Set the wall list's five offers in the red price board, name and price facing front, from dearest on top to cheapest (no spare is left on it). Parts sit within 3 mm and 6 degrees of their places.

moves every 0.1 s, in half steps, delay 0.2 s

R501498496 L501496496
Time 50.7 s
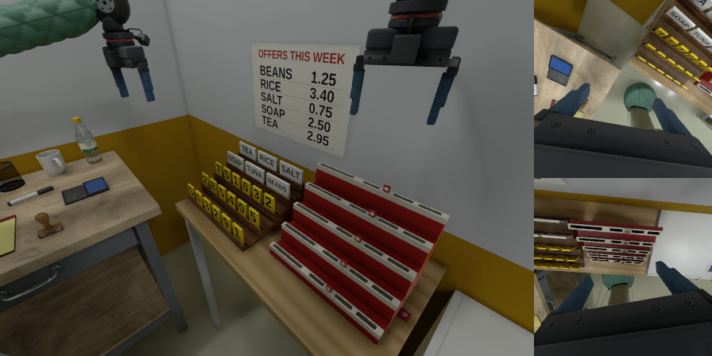C532 R552538348500600500586500449110e598503231 L406543422500600500586500449110e292518375

hold
R501494498 L501498498
R501492498e499496513 Le508492506
R499488496e501492510
R501486496e501488510 Le506488507
R501484496e501488510 Le506490509
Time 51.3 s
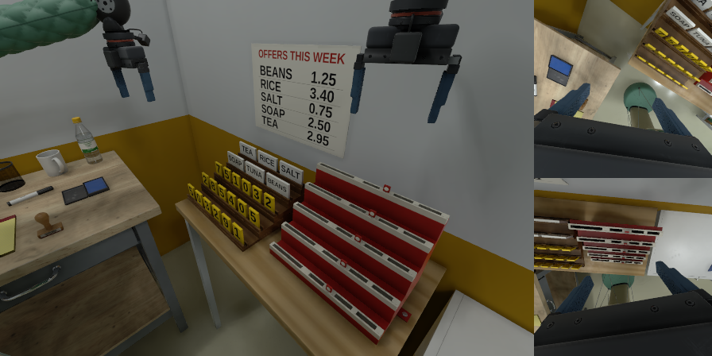C532 R552537348500600500586500449110e598502231 L406544422500600500586500449110e292517375

R501480498e501484512 Le506488509
R501478498e501482512 Le504484507
R501476496e501480510 Le504482507
R501472496e501476510 L501498496e504482507
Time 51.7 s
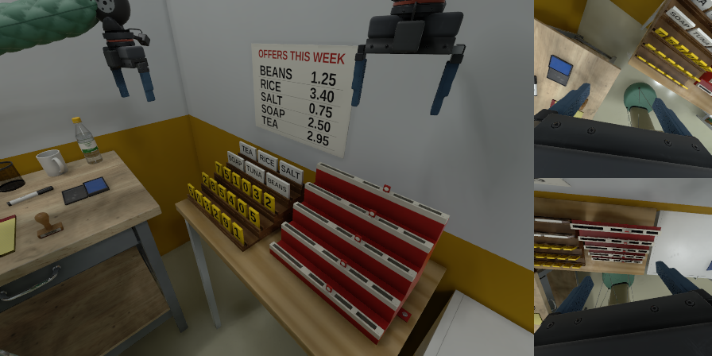C532 R552533348500600500586500449110e598498232 L406544422500600500586500449110e291515375

R499470496e499474511 Le504480507
R499468496e499472513 Le504478507
R501466496e501470512 Le505476509
R501462498e501466512 Le505474509
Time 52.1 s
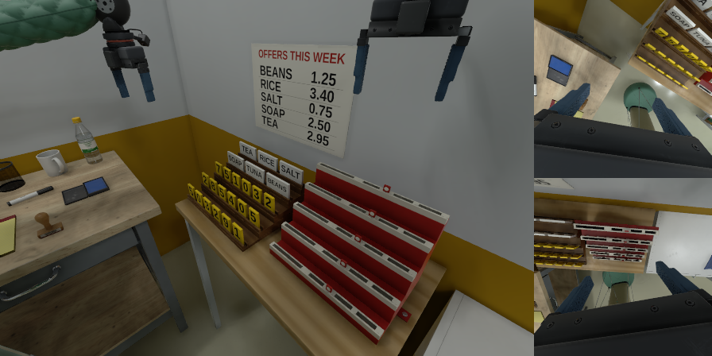C532 R552527348500600500586500449110e598492231 L406544422500600500586500449110e290512376

R501462498e501466512 Le505474509
R501460496e499464511 Le505472509
R501458496e499462511 Le505470509
R501456496e499462513 Le505470509
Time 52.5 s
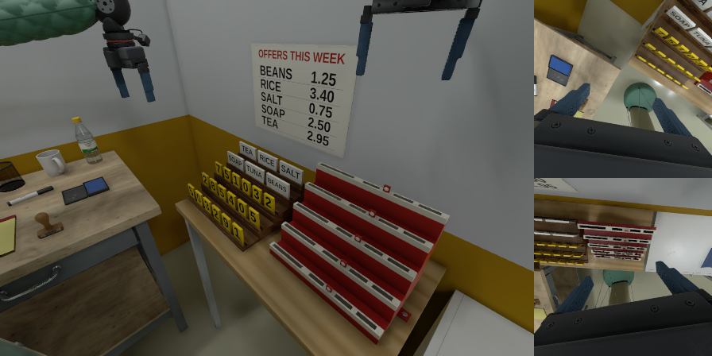C532 R552519348500600500586500449110e598484231 L406544422500600500586500449110e289507376

R501454496e499460513 Le505470509
R501454498e499460513 Le505470511
R501454498e499460513 Le505470511
R501452496e499460513 Le505468509
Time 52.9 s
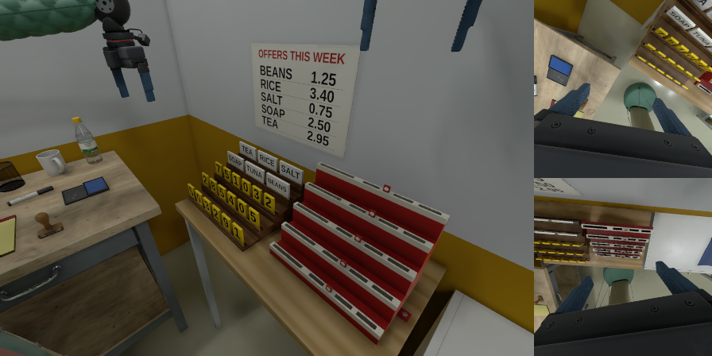C532 R552510348500600500586500449110e598476231 L406544422500600500586500449110e288502377

R501452496e499460513 Le506468509
R501454496e499460513 Le507468511
R501456496e499460513 Le507468511
R501458496e501462512 Le507466511
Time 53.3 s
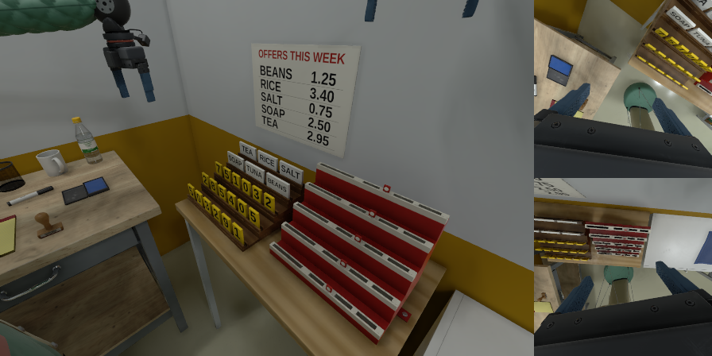C532 R552500348500600500586500449110e598467231 L406544422500600500586500449110e288496377

R501458496e501462512 Le509466510
R501456498e499460513 Le509464510
R501456498e499460513 Le509464510
R501458496e499462513 Le509466510
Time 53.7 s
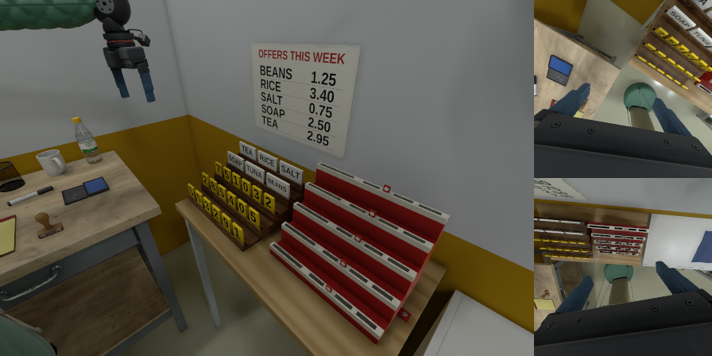C532 R552491348500600500586500449110e598458231 L406544422500600500586500449110e287490378

R501458496e499464513 Le509468512
R501460496e501464512 Le509466512
R501460496e502462514 Le511464511
R501456496e499458513 Le511462511
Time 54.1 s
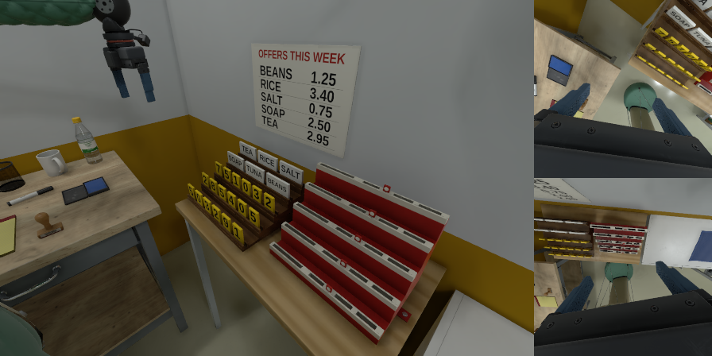C532 R552483348500600500586500449110e598449231 L406544422500600500586500449110e287484379

R501456496e499460513 Le511462511
R499456496e500462515 Le512462513
R501458496e500462515 Le512462513
R501462496e499462513 Le514462513
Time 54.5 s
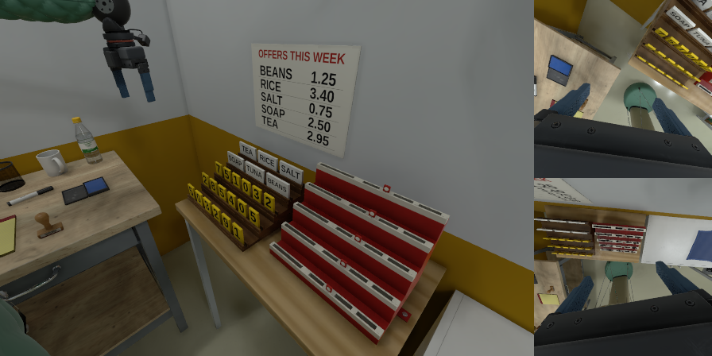C532 R552474348500600500586500449110e598440231 L406544422500600500586500449110e287477380

R501462496e499464513 Le514464513
R501464496e502466514 Le514464515
R501466496e502464514 Le514462515
R501468496e501466512 Le514464515
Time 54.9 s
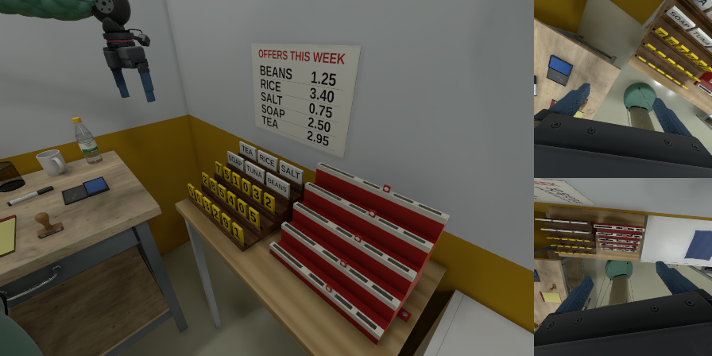C532 R552466348500600500586500449110e598432231 L406544422500600500586500449110e287471381

R501472496e499474513 L499496496e514470513
R501474496e500478515 Le514474513
R501476496e500480515 Le516476512
R501478496e500482515 L501494498e516478512
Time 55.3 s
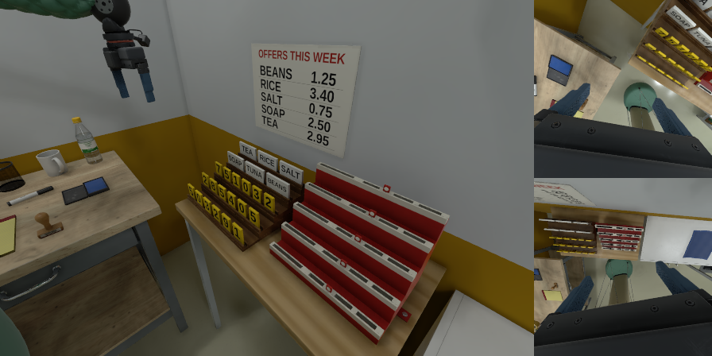C532 R552461348500600500586500449110e598426231 L406544422500600500586500449110e288466381

R501482496e499486513 Le516480512
R501484496e500488515
R501486496e500492515
R501490496e500494515 L501494496
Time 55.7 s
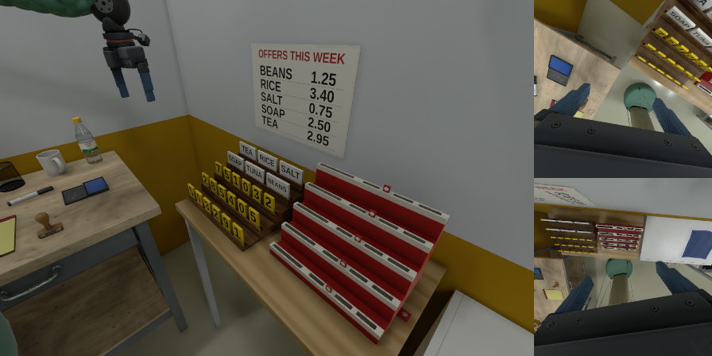C532 R552457348500600500586500449110e598422231 L406544422500600500586500449110e288463382

R501494496
hold
hold
hold
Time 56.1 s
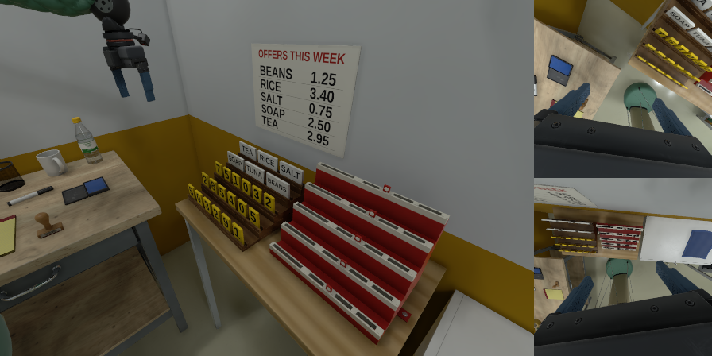C532 R552456348500600500586500449110e598421231 L406543422500600500586500449110e288462382

hold
L501498496
L503500495500502500500
L504500493501504498500
L506502492501506498500e509506510
L508504490499508498500e512510513
L509506489499508496500e509510512
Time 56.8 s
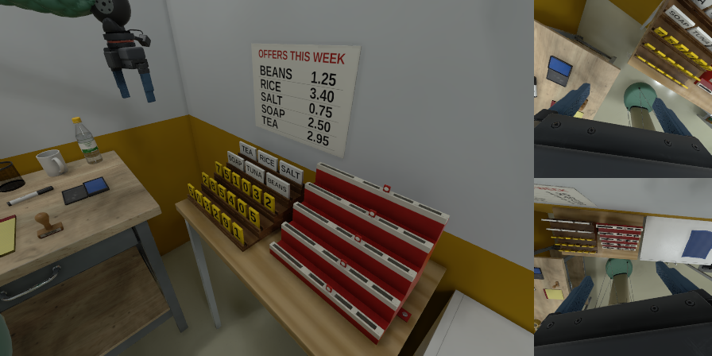C532 R552456348500600500586500449110e598421231 L407544421501600500585499447110e288463382

R501496496 L509508489501510496500e507514511
L511510489502512493500e509514510
L511512487502512493500e509518510
L512512484500514494500e507520511
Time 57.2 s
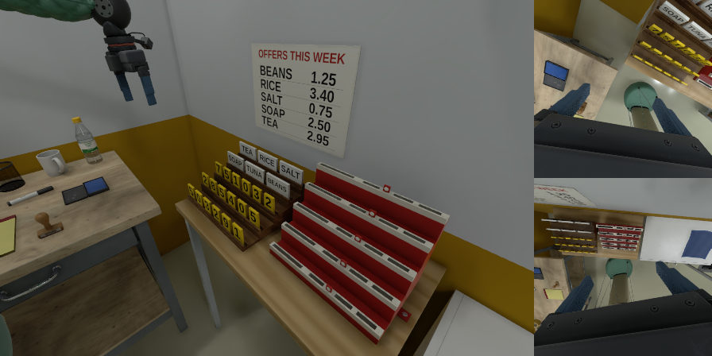C532 R552456348500600500586500449110e598421231 L409547420504600500581497441110e288467382

L514514484500514494500e505524511
L514514484502516491500e506520509
L512514484504516491500e504520505
L512514482504518491500e504526505
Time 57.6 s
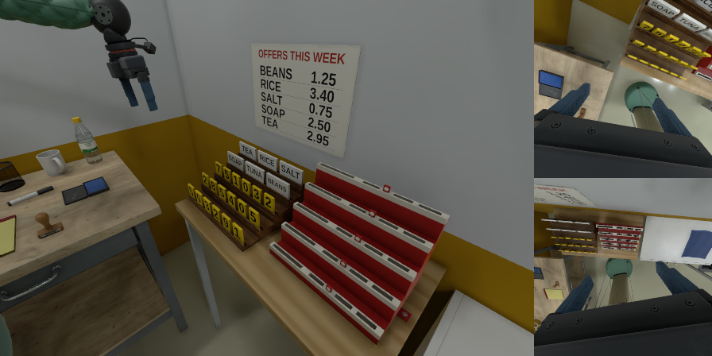C532 R552456348500600500586500449110e598421231 L411550417509600500574493433110e286472383

L509514481504518491500e499528502
L510514483504518491500e499528502
L508512483504518491500e501528502
L508512483506518490500e500526500
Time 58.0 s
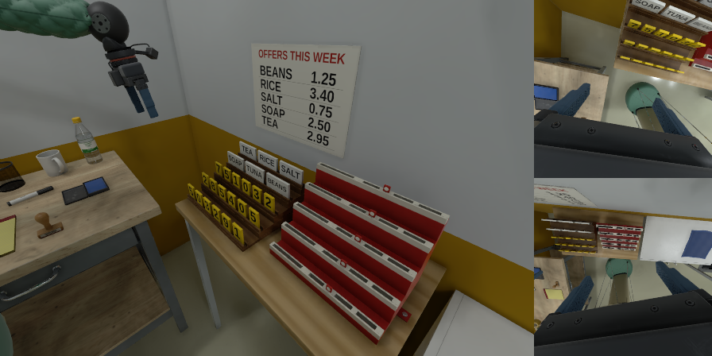C532 R552456348500600500586500449110e598421231 L414554414516599501564490424110e284479381

L508510483508518490500e495524497
L505508482508518492500e495528497
L502508485506518492500e493524496
L502510483506518492500e490520494
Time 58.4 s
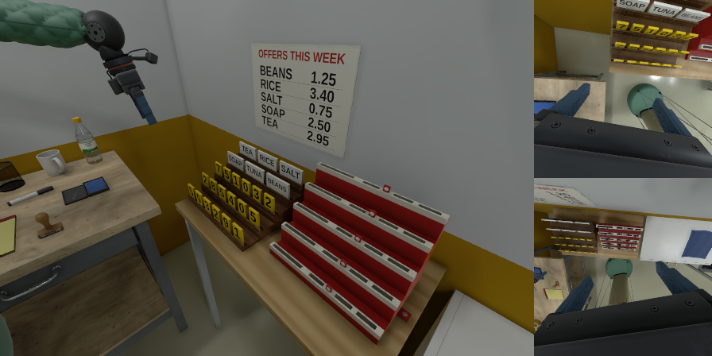C532 R552456348500600500586500449110e598421231 L415557411523597502552490415110e281485379

L500506485508516492500e492518494
L499504488510516491500e492518492
Re500504515 L499504488509516494500e492518492
L496502486509516494500e495516489
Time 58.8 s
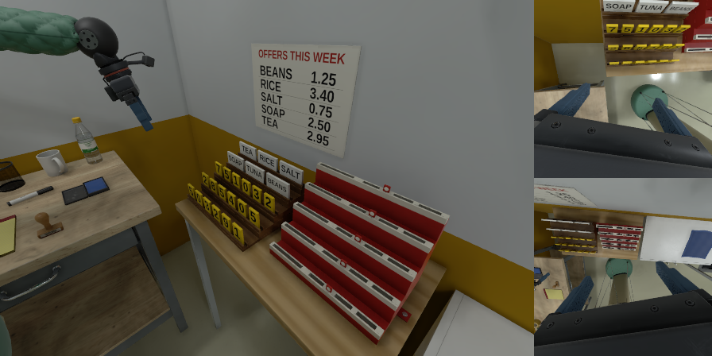C532 R552456348500600500586500449110e598422231 L415559409529596504540492409110e277489375

L496502486509516494500e493512489
L495502489509514495500e494512491
L495500491509512495500e494508493
L495498491509512495500e494506491
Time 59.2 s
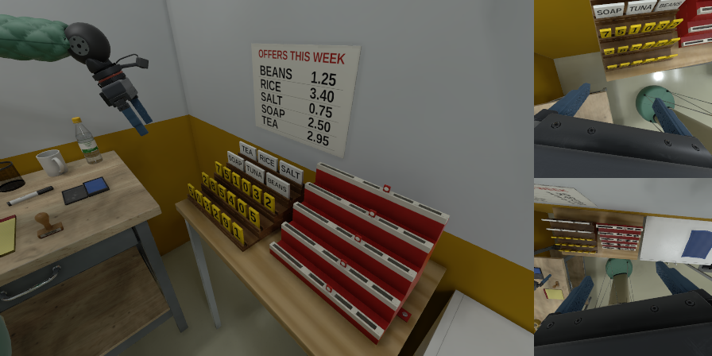C532 R552456348500600500586500449110e598421231 L414561407534594506529496404110e274492371

L495496491510512497500e494506493
L495498491510512497500e496506495
L495498491508510498500e496506495
L494498493508510498500e497504497
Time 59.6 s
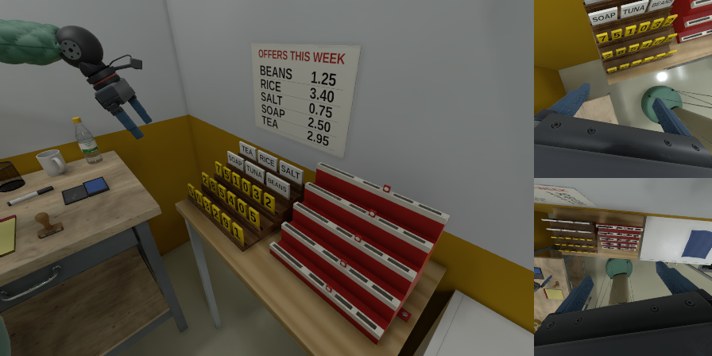C532 R552456348500600500586500449110e598422231 L413561406537592510520502402110e271492368

L496496493506508498500e499504498
L496496493506506498500
L496496495506506498500
L498496494504506499500
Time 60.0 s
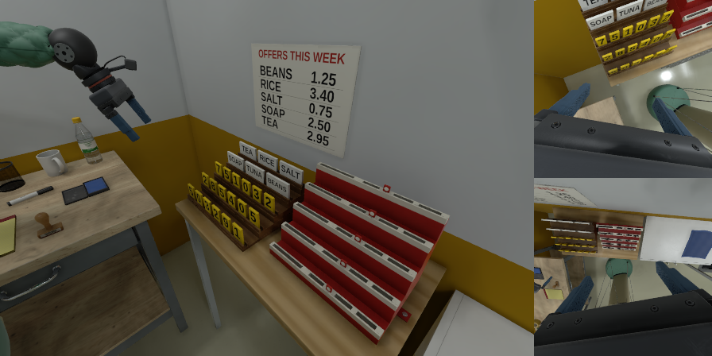C532 R552456348500600500586500449110e598422231 L412561405540591512514507401110e269492365

L498496494504504499500
hold
hold
hold
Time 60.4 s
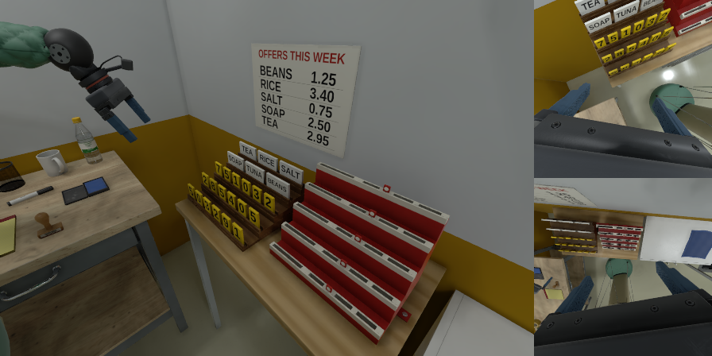C532 R552456348500600500586500449110e598422231 L411561404541590513510510401110e268492364

hold
hold
L501494496
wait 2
L501496496
hold
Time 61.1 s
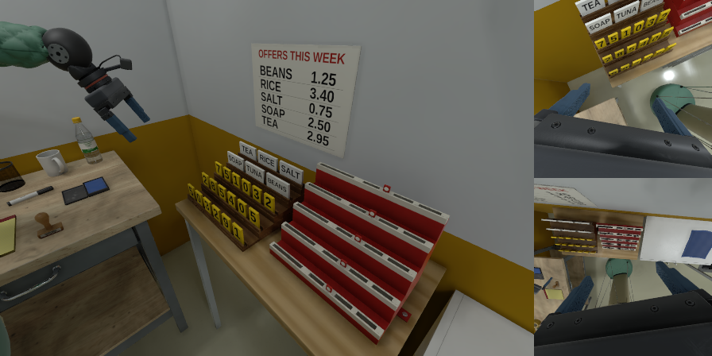C532 R552456348500600500586500449110e598422231 L411560404541590513510510401110e268492364

hold
L514498496502514508460
L532498497502526514460
L561500502502532516460
L584504504502530516460
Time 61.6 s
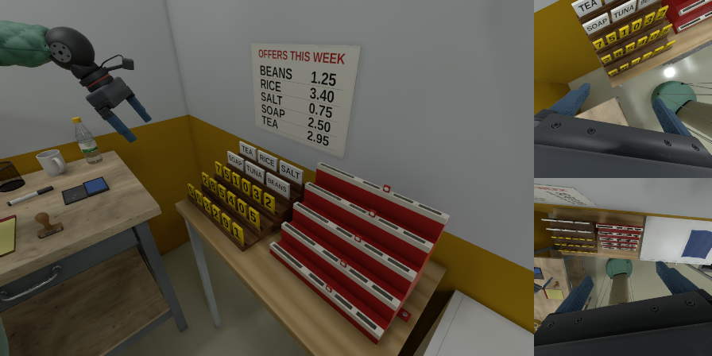C532 R552456348500600500586500449110e598422231 L414560404538592510500511401095e272493369

L599506504502530516460
L605508505502530514460
L607512504502530514471
L604516503504530515500
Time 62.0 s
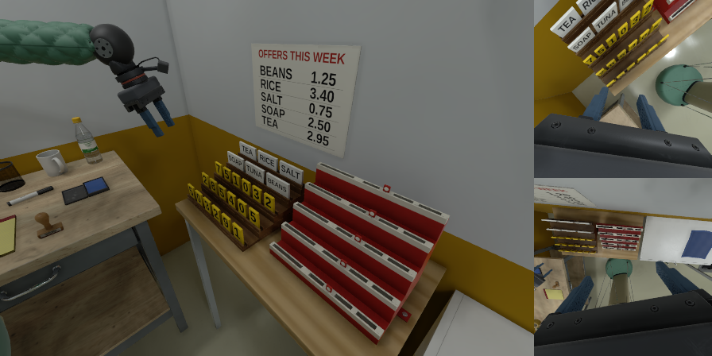C532 R553456348500600500586500449110e598422231 L434563406528596504477511403030e293500389

L601524504504530515500
L597532505502530514500
L595542505502530514500
L589552507504530514500
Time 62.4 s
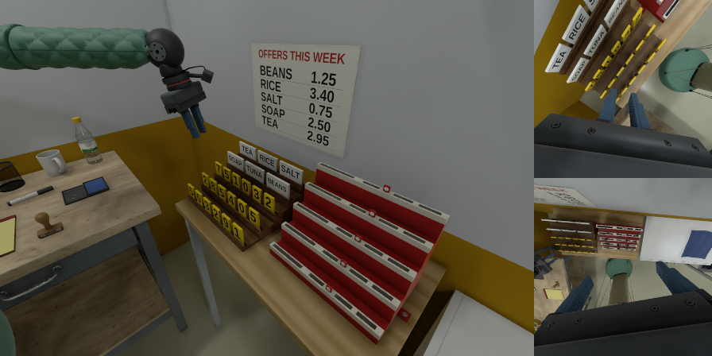C532 R552456348500600500586500449110e598421231 L456568407518598500454508412022e320507404

L583564506504530515500
L571576503504530515500
L554586502504530514500
L540590502504528514500e584538510
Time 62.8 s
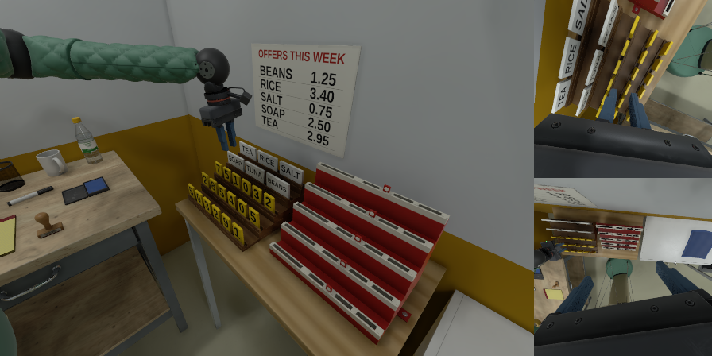C532 R553456348500600500586500449110e598421231 L474582409506600499435503424022e344514412

L521580502502516508500e561532504
L510568499
L502548499
L498528499
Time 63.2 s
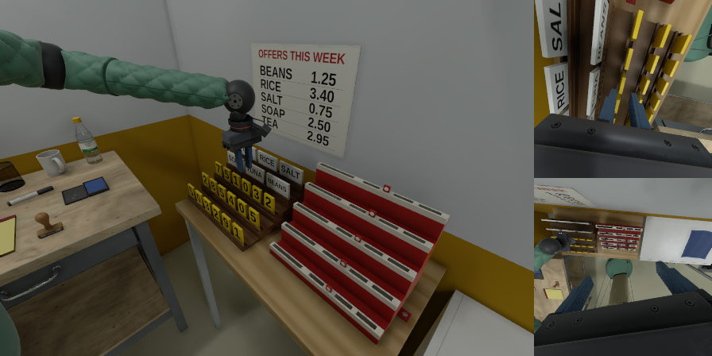C532 R553456348500600500586500449110e598421231 L480600409500600500425500434022e356520413

L498512499
L498502499500500500500
L500498500
hold
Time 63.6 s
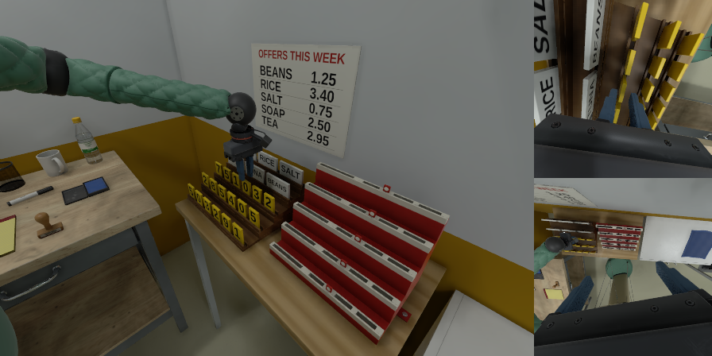C532 R553456348500600500586500449110e598421231 L480605409500600500425500434022e357523412

hold
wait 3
L496496499
L494498500
hold
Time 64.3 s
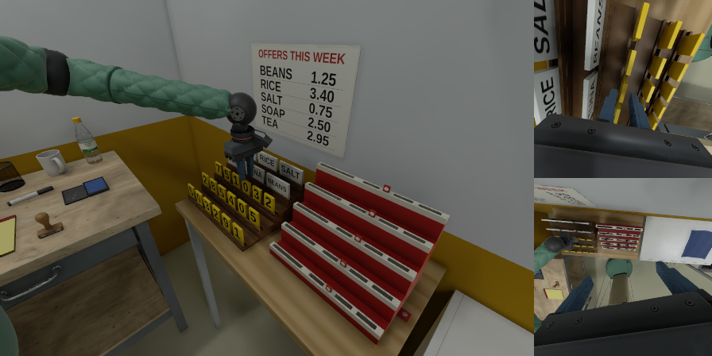C532 R553456348500600500586500449110e598421231 L481605409500600500425500433022e357522412

hold
hold
L498508499
L498520499
L498530499
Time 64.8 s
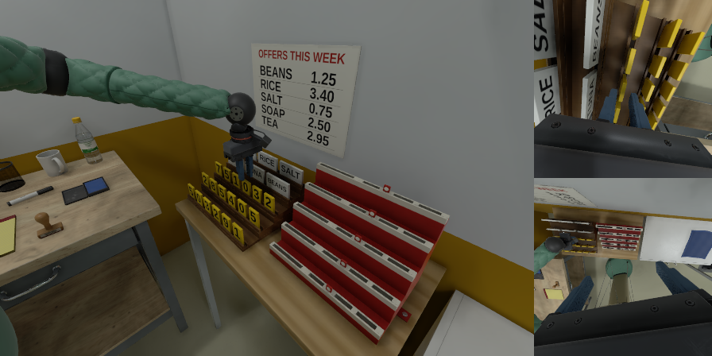C532 R553456348500600500586500449110e598421231 L480605410500600500425500433022e356523412

L498534499
L497530497
L497520497
L498508499
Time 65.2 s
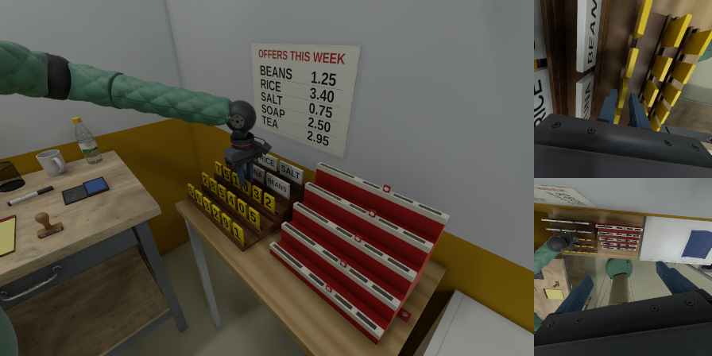C532 R553456348500600500586500449110e598421231 L480612410500600500425500433022e357526411

hold
hold
L498498499500500500478
hold
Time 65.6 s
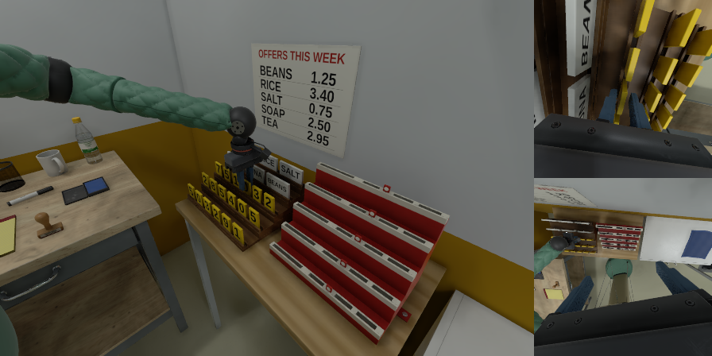C532 R553456348500600500586500449110e598421231 L480614409500600500425500433022e357527411

hold
hold
hold
hold
L497482497
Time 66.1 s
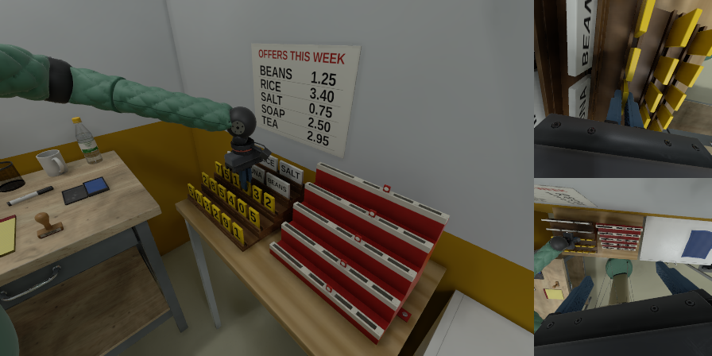C532 R553456348500600500586500449110e598421231 L480614410500600500425500433007e357527411

L497462497
L499430496e505470509
L504408493e509460512
L519398485e520460513
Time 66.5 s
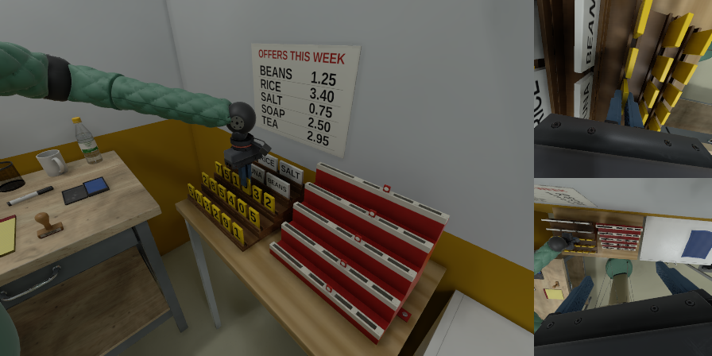C532 R553456348500600500586500449110e598421231 L480607409500600500425500433007e356524412

L536400474e541466514
L559416459
L576436446
L585456438
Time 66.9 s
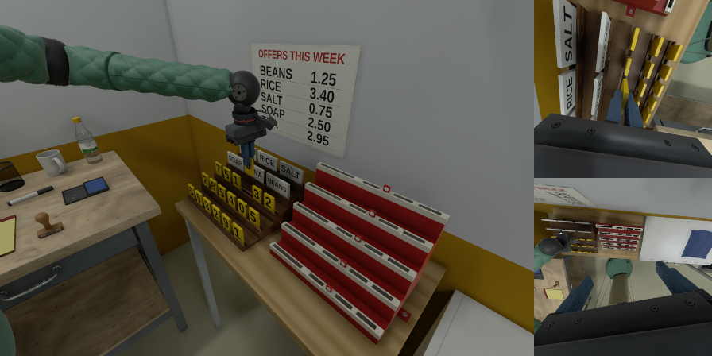C532 R552456348500600500586500449110e598421231 L487587404500600500425500433007e362516415

L588468435e604502503
L588474435e610498499
L590474434
L589474432
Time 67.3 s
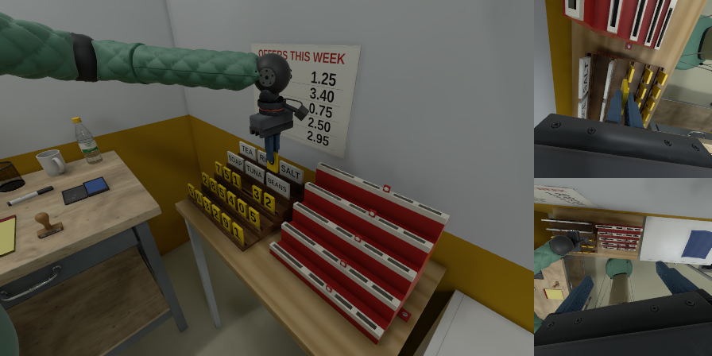C532 R553456348500600500586500449110e598421231 L507580391499600500425500433007e383514416

L588474435
L586474437
L588474435e610496476
L590474434
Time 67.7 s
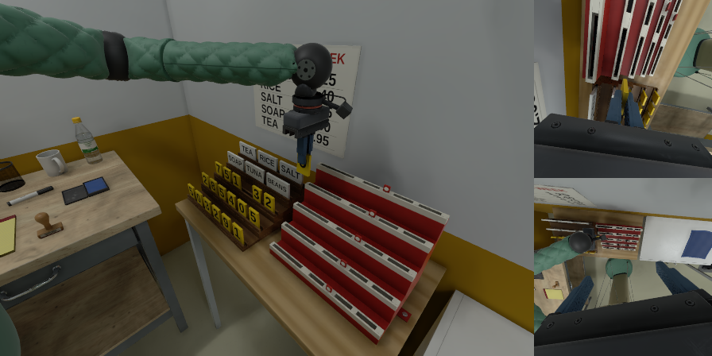C532 R553456347500600500586500449110e598421231 L526575377499600500425499433007e405515413

L588476437
L588476435
L586478435
L586480437e603496451
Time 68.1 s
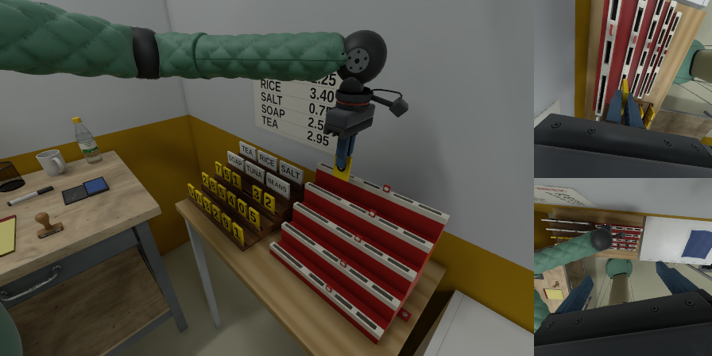C532 R553456348500600500586500449110e598421231 L546570363499600500425499433007e428513406

L588484435e604492447
L588488435
L585496438
L574504445
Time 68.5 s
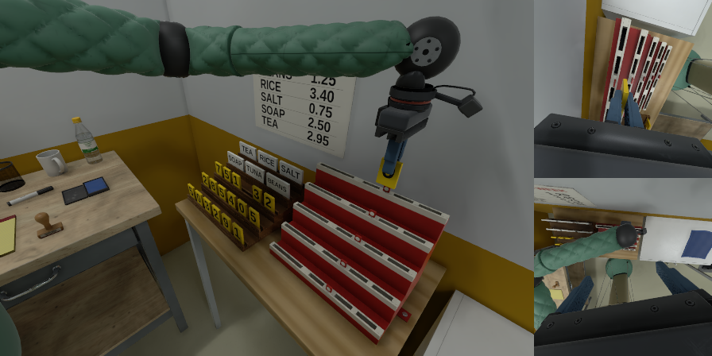C532 R553456347500600500586500449110e598421231 L566567349499600500425499433007e448511395

L556516456
L531518475
L509516489
L498510501
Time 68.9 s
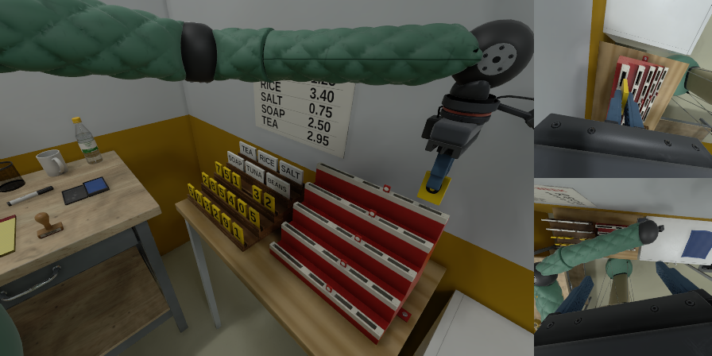C532 R553456347500600500586500449110e597421232 L579570339499600500425499433007e461513386

hold
L498498499
hold
hold
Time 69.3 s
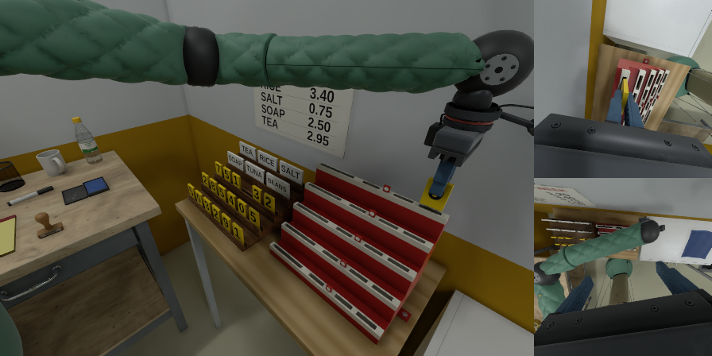C532 R553456348500600500586500449110e598421232 L579572340500600500425500433007e461514385

hold
L498498499
L496504499
L496510499
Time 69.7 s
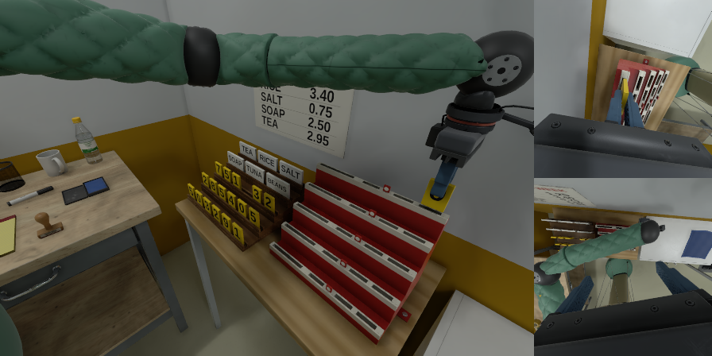C532 R553456347500600500586500449110e598421232 L580572339500600500425500433007e461515385

L496514499e506506492
L498516499
L498516499
L497510497
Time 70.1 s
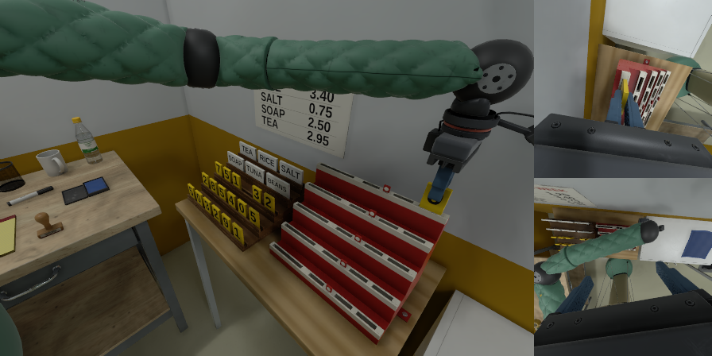C532 R553456348500600500586500449110e598421232 L579576339500600500425500433007e461515385

L497504497
hold
L497500497499500498500
hold
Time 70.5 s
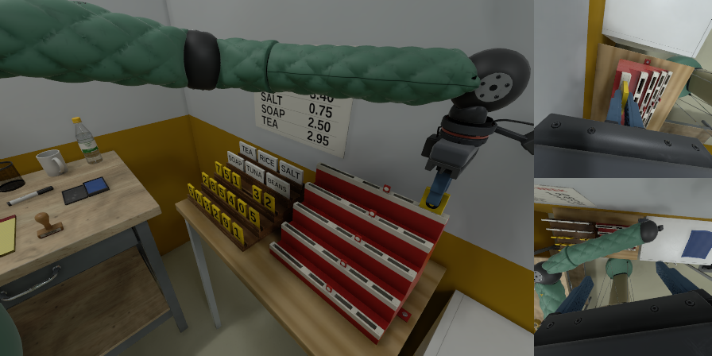C532 R553456348500600500586500449110e598421232 L579577339500600500425500433007e461516385

hold
L497500497500500500510
L497500497500500500506
hold
hold
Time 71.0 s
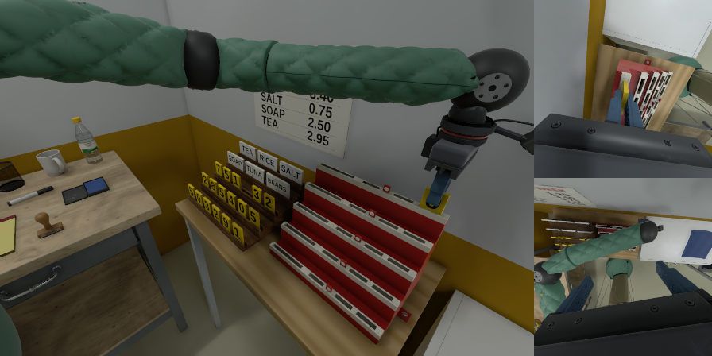C532 R553456348500600500586500449110e598421232 L579578339500600501425500433011e461516385

hold
hold
hold
hold
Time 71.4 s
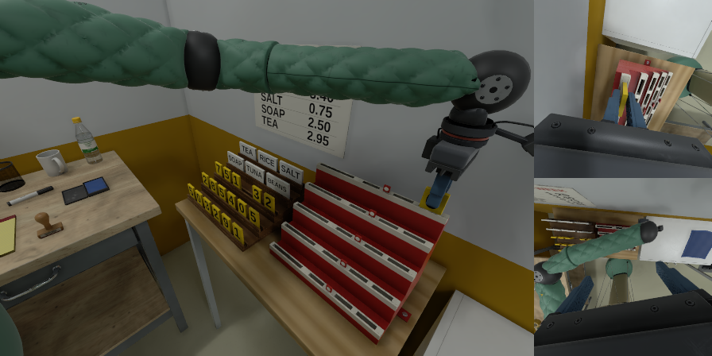C532 R553456347500600500586500449110e598421232 L580578339500600500425500434013e461516385

hold
hold
hold
hold
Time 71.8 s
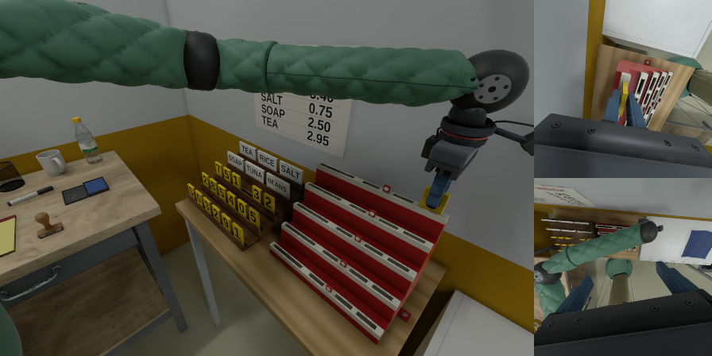C532 R553456348500600500586500449110e598421232 L579578339500600500425500433013e461516385

hold
hold
hold
hold
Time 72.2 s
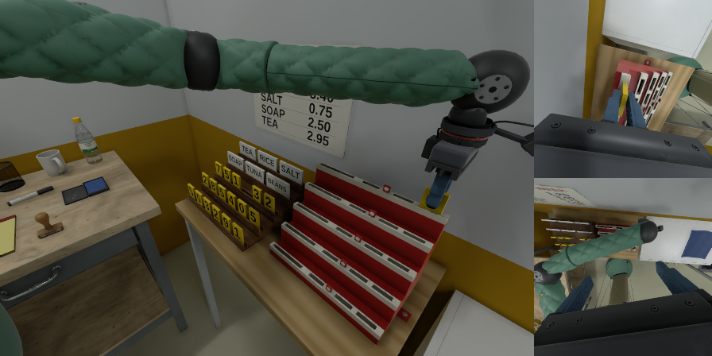C532 R553456348500600500586500449110e598421232 L580578339500600500425500433013e461516385

hold
hold
L498482499500500500509
L498464499
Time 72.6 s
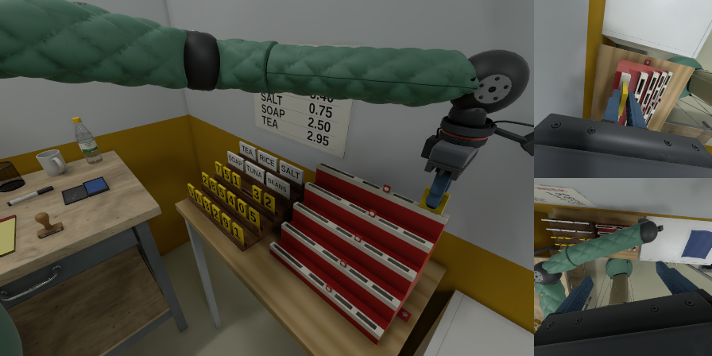C532 R553456348500600500586500449110e598421232 L579578339500600500425500433013e461516385

L496446499
L490438503
L474448511
L454468523
